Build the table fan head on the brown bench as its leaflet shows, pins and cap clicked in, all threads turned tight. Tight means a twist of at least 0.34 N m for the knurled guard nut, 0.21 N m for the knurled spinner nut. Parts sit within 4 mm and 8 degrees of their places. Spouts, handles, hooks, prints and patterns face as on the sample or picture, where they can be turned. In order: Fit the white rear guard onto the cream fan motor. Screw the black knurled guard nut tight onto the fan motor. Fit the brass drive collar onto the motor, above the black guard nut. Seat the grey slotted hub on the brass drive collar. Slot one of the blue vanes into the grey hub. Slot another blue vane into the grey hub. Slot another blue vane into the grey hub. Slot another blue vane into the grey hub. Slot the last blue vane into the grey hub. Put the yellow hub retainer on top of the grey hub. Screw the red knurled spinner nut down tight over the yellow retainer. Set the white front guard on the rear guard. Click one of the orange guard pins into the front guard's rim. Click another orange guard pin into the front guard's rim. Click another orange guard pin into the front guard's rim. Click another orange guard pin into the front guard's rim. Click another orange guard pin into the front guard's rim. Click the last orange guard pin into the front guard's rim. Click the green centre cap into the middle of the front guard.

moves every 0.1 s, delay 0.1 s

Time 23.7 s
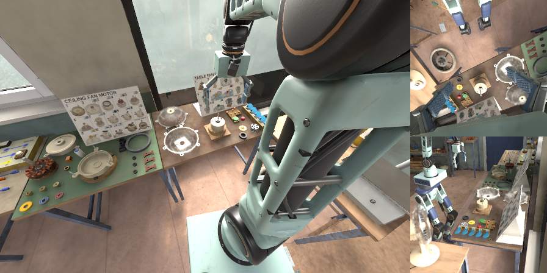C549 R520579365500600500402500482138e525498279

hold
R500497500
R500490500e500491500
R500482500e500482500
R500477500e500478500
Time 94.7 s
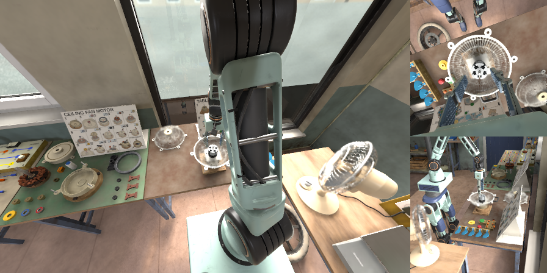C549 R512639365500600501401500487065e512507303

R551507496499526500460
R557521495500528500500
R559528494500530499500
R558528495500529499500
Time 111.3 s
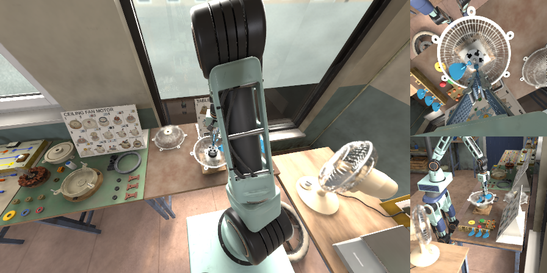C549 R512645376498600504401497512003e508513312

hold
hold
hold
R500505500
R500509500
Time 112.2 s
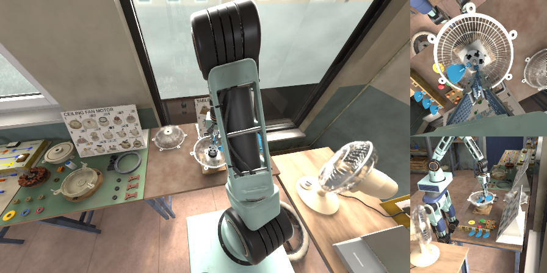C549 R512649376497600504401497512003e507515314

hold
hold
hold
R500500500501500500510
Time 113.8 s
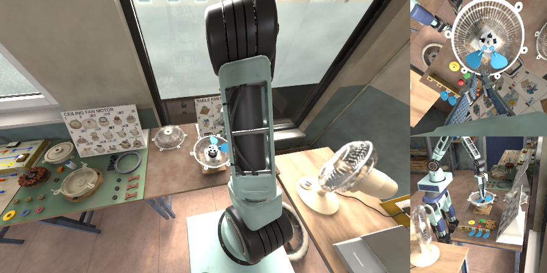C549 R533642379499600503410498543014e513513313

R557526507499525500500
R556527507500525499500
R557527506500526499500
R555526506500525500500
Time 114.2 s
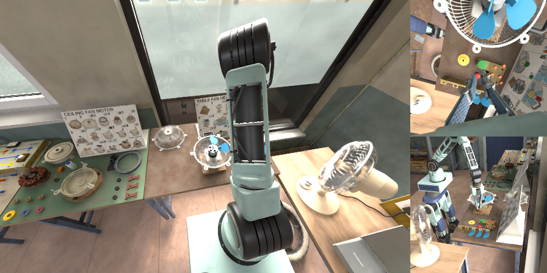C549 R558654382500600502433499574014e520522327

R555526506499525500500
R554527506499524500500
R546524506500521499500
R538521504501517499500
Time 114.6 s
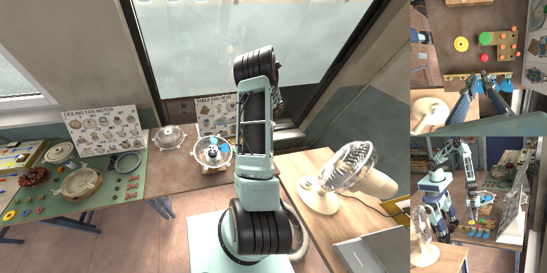C549 R581666384500600500465500594014e532536339

R526515503501512500500
R516510502501507500500
R508507501500504499500
R503505501
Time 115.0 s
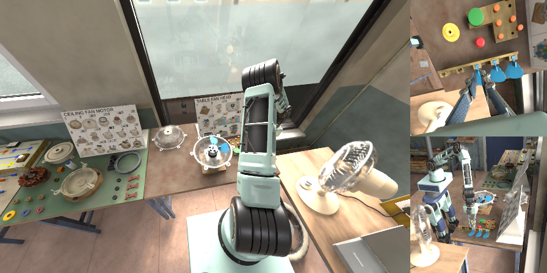C549 R592672386499600500481500598014e540545344

R501503501
hold
hold
hold
hold
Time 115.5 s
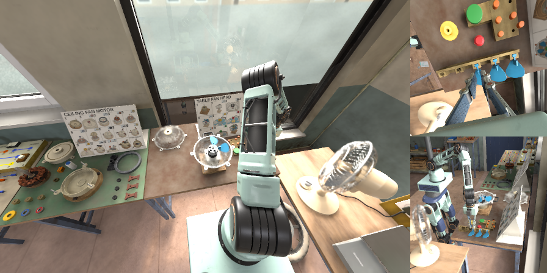C549 R592673386500600500481500598014e540546345

R500505500
R500510500
R500512500e500508504
R500509500e499507504
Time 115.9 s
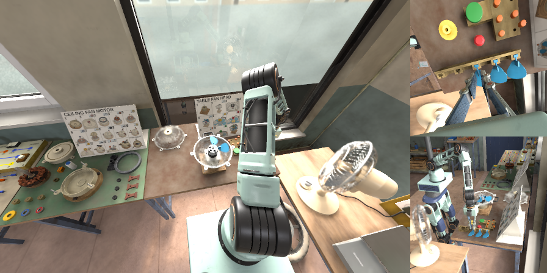C549 R592676386500600500481500598014e540548345

R500506501
R500504500
hold
hold
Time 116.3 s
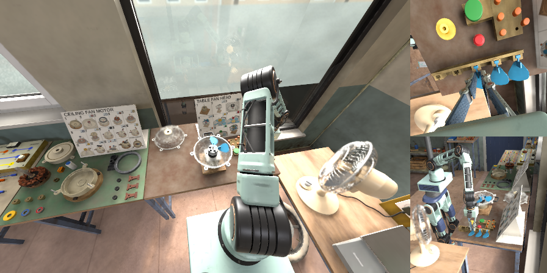C549 R592678386500600500481500598014e540550347

hold
R500500500500500500486
hold
hold
hold
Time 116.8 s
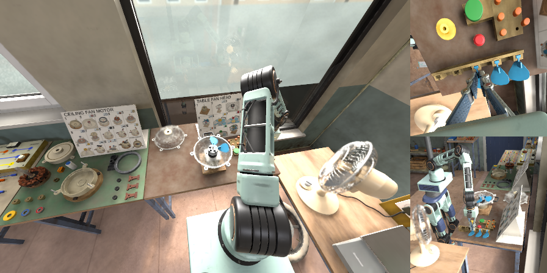C549 R592678386500600500481500598004e540550347

hold
hold
hold
hold
R500492500
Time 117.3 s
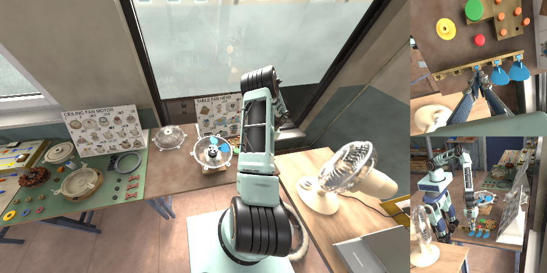C549 R592678386500600500481500598003e540550347

R500483500
R500478500
R498476500500502500500
R487473495500507500500
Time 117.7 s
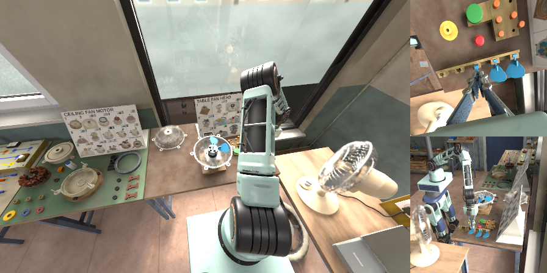C549 R592672386500600500481500598003e539546345

R474471490500512500500
R462470486500517499500
R454471484499521499500
R450473482499523500500
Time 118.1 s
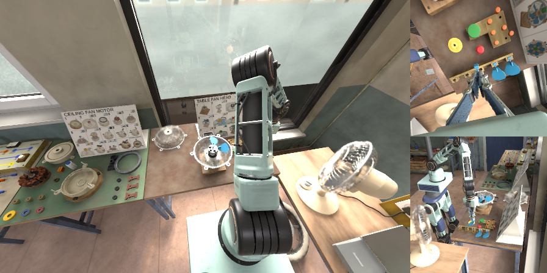C549 R582660382501600501499499600003e529535339

R448473481499524500500e455477473
R449474481499524500500e456480470
R448474482499524500500e459482466
R448474481499524500500e462483462
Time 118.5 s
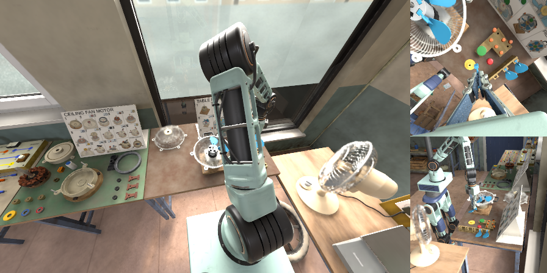C549 R560648374502600500533499594003e510524326

R449474481499523500500e465485461
R448475482499523500500
R449478482499524500500
R452485483499522500500
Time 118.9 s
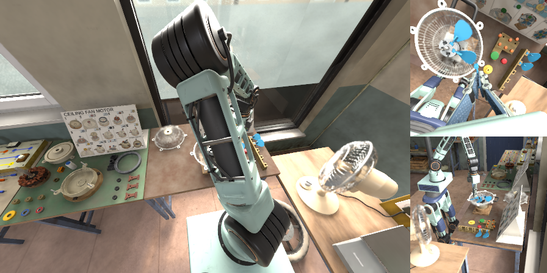C549 R537636365502600499564499576003e494516308

R456494485499520500500
R466508488499516500500
R477519492499511500500
R487521496500506501500
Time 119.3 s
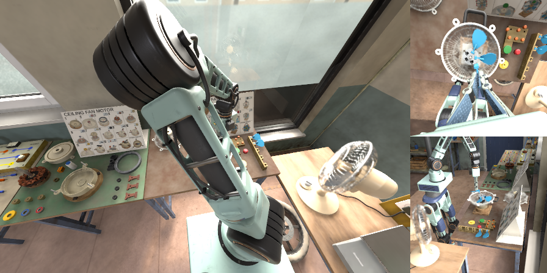C549 R519634358502600498584499554003e483515296

R495516498500503501500
R499511499
R500507501
R500504500
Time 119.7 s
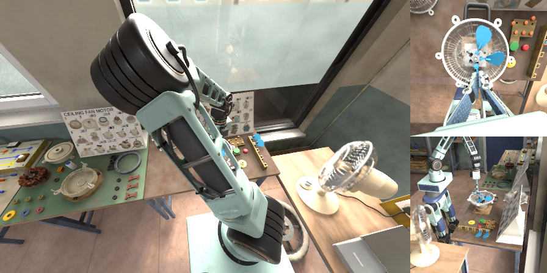C549 R515641357501600497587500548003e480518298

R500501500
hold
hold
hold
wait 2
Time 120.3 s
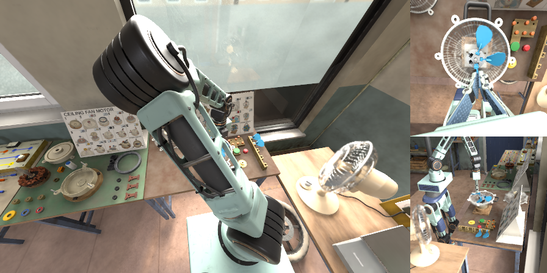C549 R515642357501600497587500549003e480519298

R500504501499500498500
R500507501499500497500
R500508501
R500506500
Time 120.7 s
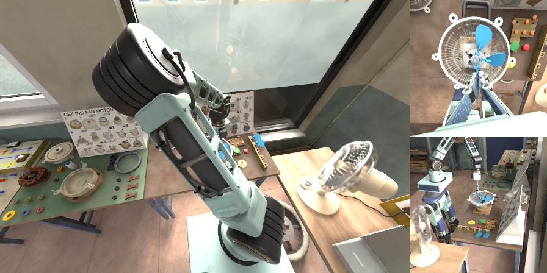C549 R515644357504600496587498549003e479521299

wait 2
R500500500
hold
R500501500
R500505500
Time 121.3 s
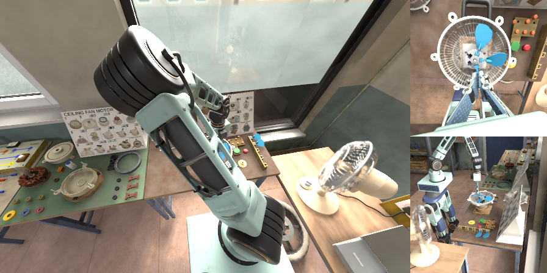C549 R515645357504600496587498549003e478521300

R500509500
R500510500
R500509500
R500506500
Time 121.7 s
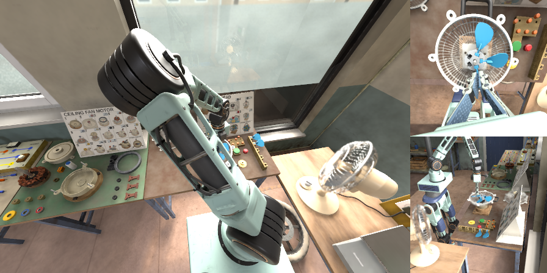C549 R515649357504600496587498549003e478523302

R500504500
hold
hold
hold
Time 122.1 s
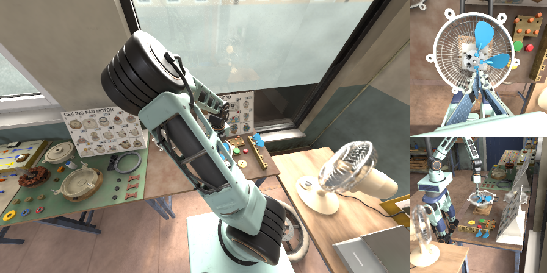C549 R515650357504600497587498549003e478523303

R500500500499500499510
R500500500499500499508
R500500500500500500500
R500500500
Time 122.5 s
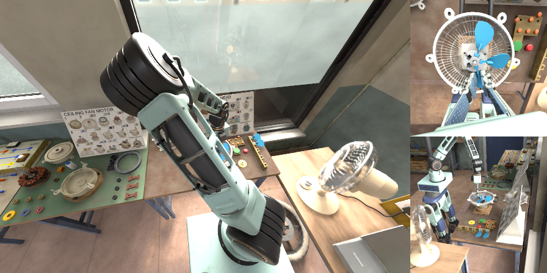C549 R515650357505600496587498549014e477524303

R500498500
R501488501
R504478502500498500500
R515473508500493500500
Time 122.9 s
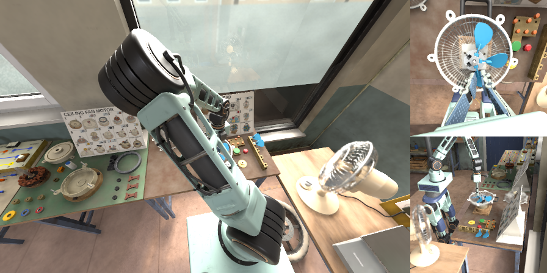C549 R516647357504600496587498549014e478522302

R528475515500487500500
R540490523500481501500e523498524
R547507527500478501500
R551520529500476501500
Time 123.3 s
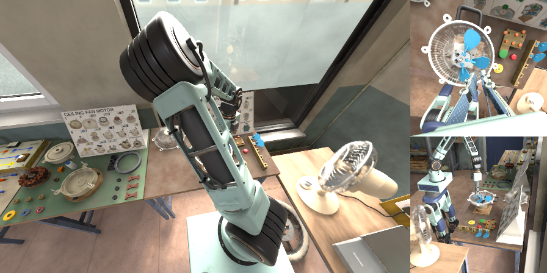C549 R529640365504600498574499567014e485519305

R552525528501475501500
R552526528501475501500
R551526529501476501500
R551527529501475501500
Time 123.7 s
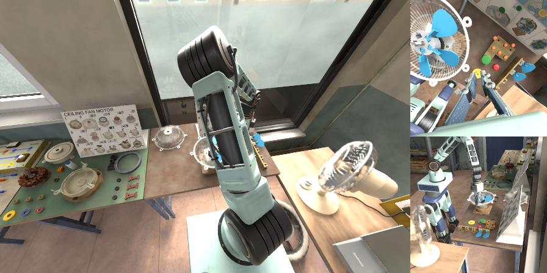C549 R552650378503600499544500590014e501526325

R551528529501475501500
R551527528501475501500e543531530
R549527527501476501500
R544526525501478500500
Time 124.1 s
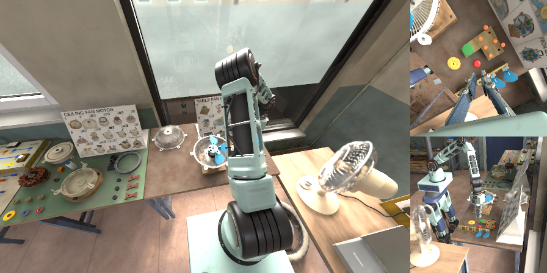C549 R574662390501600499508501600014e521538340

R536522521501482500500
R525517515501487500500
R515512510501492500500
R507508506501496500500
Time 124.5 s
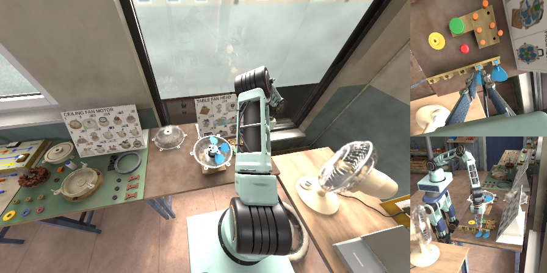C549 R588671398500600500484500599014e536551347

R503506503
hold
hold
R499500500500499500500
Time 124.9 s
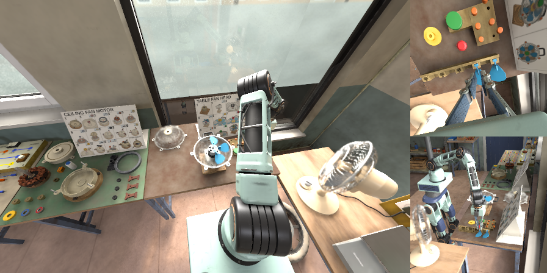C549 R590673400500600500482500598014e539554348

R500500500
hold
hold
hold
R500506500
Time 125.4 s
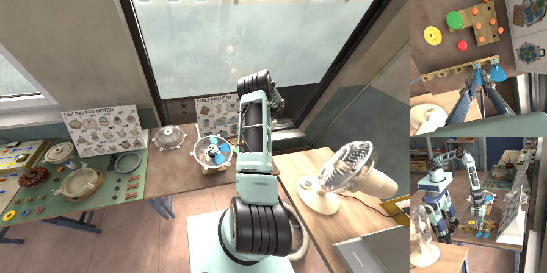C549 R590673400500600500481500598014e539554348

R500511500
R500512500
R501508500
R501506500
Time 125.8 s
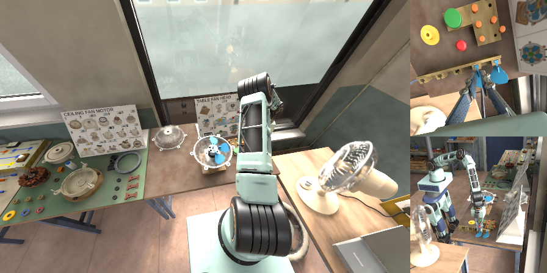C549 R590677400500600500481500598014e540556349

R500504500
hold
hold
R500500500500500500486
hold
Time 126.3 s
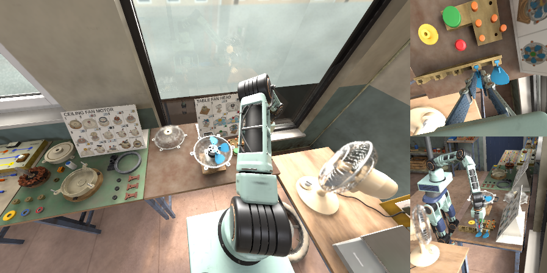C549 R590678400500600500481500598014e540557350

hold
hold
hold
hold
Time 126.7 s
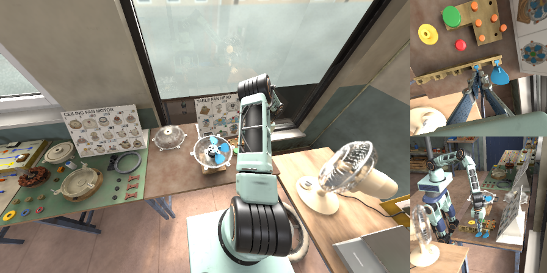C549 R590678400500600500481500598003e540557350

hold
hold
R500492500
R500483500
R500478500
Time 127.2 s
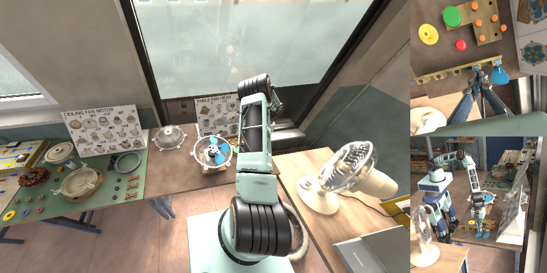C549 R590677400500600500481500598003e540556349

R498476499500499500500
R491471497500493500500
R481467494499485500500
R467466489499474499500
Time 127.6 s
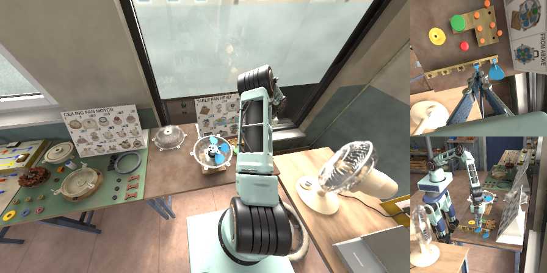C549 R588666399500600501477499597003e537548346

R455469486500464499500e473461477
R449473483500459500500
R448477483499458500500
R448479483499457500500
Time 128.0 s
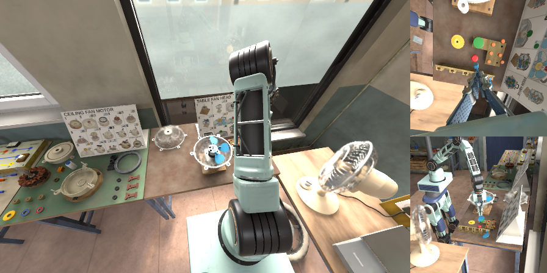C549 R571652393501600502433499574003e527531336

R447479483499457500500
R447479483499457500500
R446479483499456500500
R447480483499457501500
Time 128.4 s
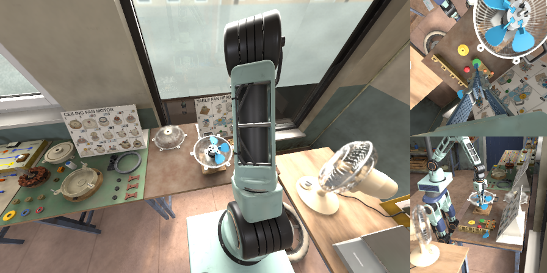C549 R547643386501600502401500517003e521517322

R446480483499457501500
R447481483500457501500
R448483483500457501500
R451490484500460501500
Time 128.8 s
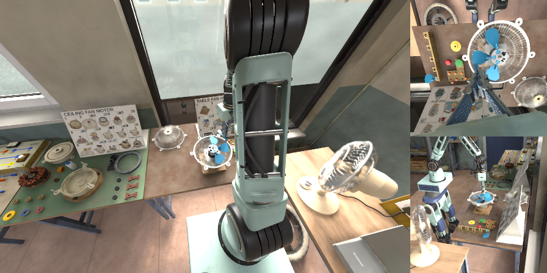C549 R524634378499600502412501453003e518509309

R455499485499464501500
R465512489499472501500
R475522492500481501500
R487522496500490501500
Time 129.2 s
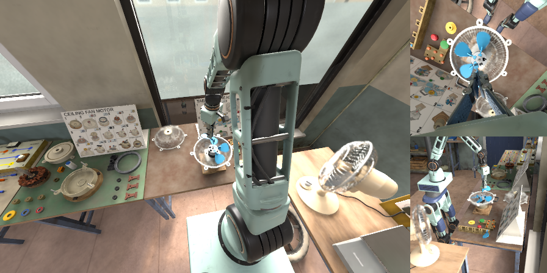C549 R505633371498600501449500414003e516507305

R496516499500496500500
R500511500
R500507500
R500504500
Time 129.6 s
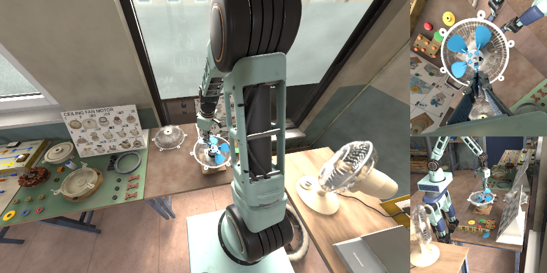C549 R501641370498600501458500409003e514510309

R500501500
hold
hold
hold
hold
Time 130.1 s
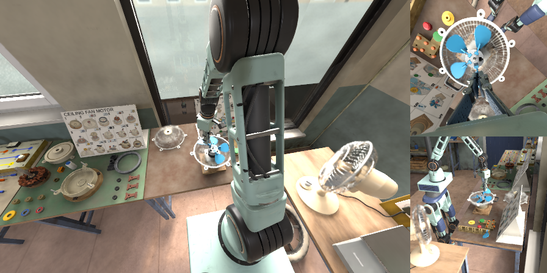C549 R501642370498600501457500410003e514510309

hold
R500503501499499502500e499503504
R501507502497499503500
R501508501
R500505500
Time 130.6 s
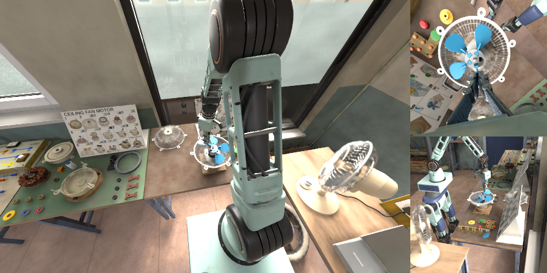C549 R501644371495600498458496409003e514511311

R500502500
hold
hold
hold
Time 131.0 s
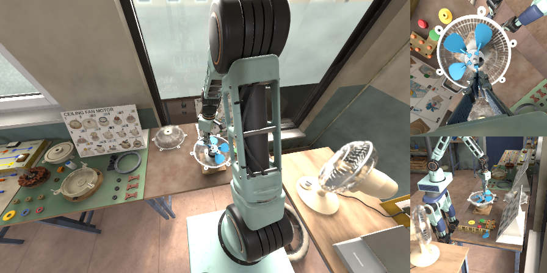C549 R501645371495600498458497409003e514512312

R500505499
R500509500
R500510500
R500509500
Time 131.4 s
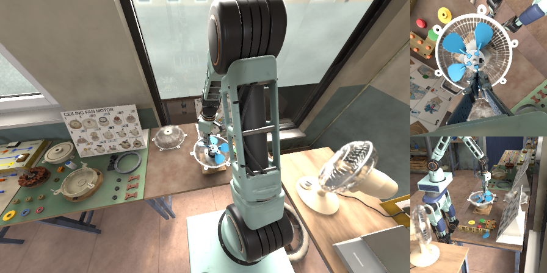C549 R501647371495600498458496409003e514513313

R500506500
R500504500
hold
hold
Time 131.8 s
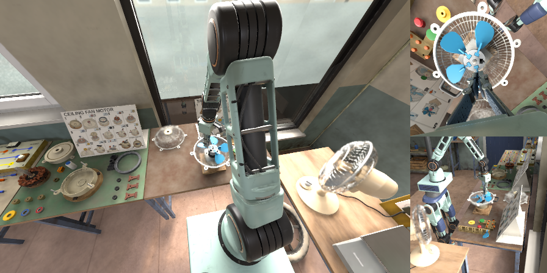C549 R501650371495600499458497409003e514514315

hold
R500500500500500500510
R500500500500500500508
hold
hold
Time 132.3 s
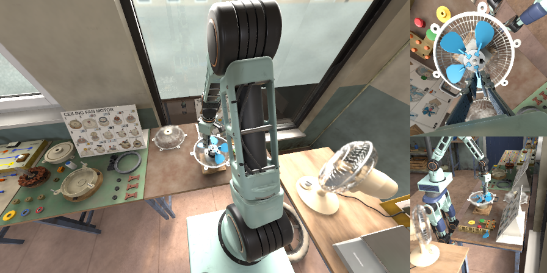C549 R501650371495600499458497409016e513514315

R500498500
R501489501500501500500
R504479502500504500500
R515473508500513500500
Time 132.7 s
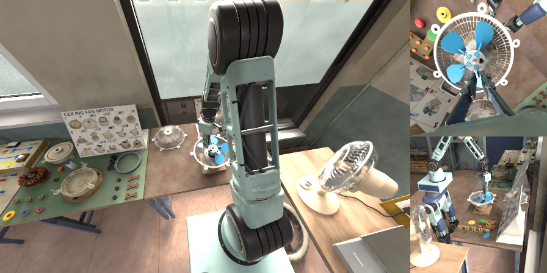C549 R502648371495600499458497409014e514513314

R529474514500523500500
R540488520500533500500
R547503523500540499500
R551515525499543499500
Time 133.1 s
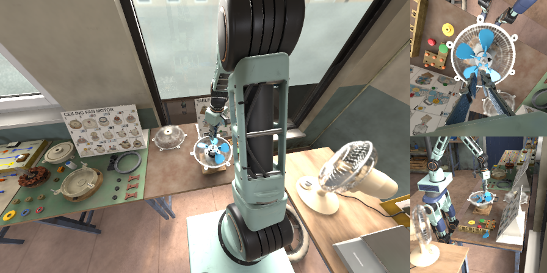C549 R513638377495600501430497428014e517511311

R552520526500543499500
R553522526500544498500
R552522526500544498500
R552522526500544499500e505530533
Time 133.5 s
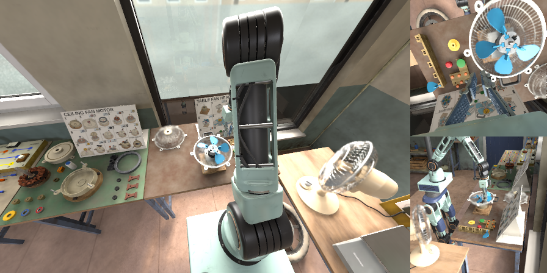C549 R535646388497600501401497487014e520519323

R553522526500544499500
R551522525500543499500
R552522525500543499500
R553523526500544499500
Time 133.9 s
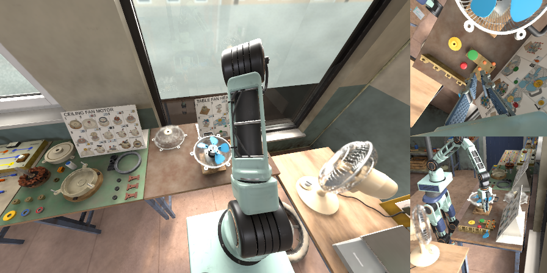C549 R558656399499600501414499551014e524534338

R550524525500543499500
R542523521500537499500
R533520517501529500500
R522516511501519500500
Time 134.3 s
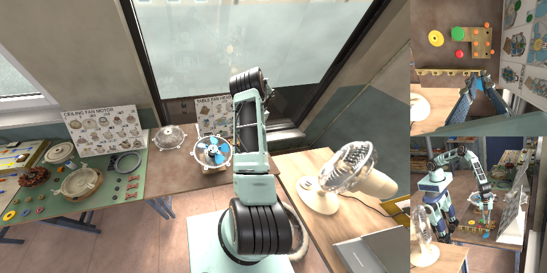C549 R580666410500600499461501592014e534554349

R514513507501512499500
R506509504501506499500
R502505502
R501503500
